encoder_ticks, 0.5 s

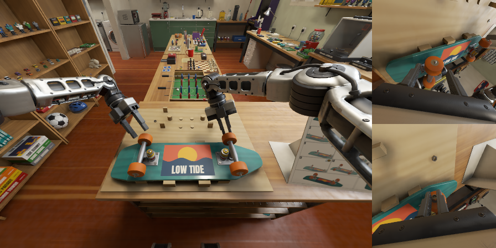R joints 90 12 -113 57 -74 107 48, 461 -170 87, -47 -36 -81, 1 -92 40, 14. L joints 89 40 -110 67 -37 88 5, 444 182 109, -48 -56 -67, -2 -77 64, 63. Torso joints 458. Base. Head 0 45. Camera 121 0 473, 71 0 -71, 0 -100 0
3072,2188,767,2700,1208,3268,2599,14,3064,2500,794,2807,1632,3048,2107,63,458,0,0,2048,2047,2560

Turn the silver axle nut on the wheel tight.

3079,2169,771,2664,1210,3285,2582,19,3064,2500,794,2807,1632,3048,2106,63,458,0,0,2048,2045,2559
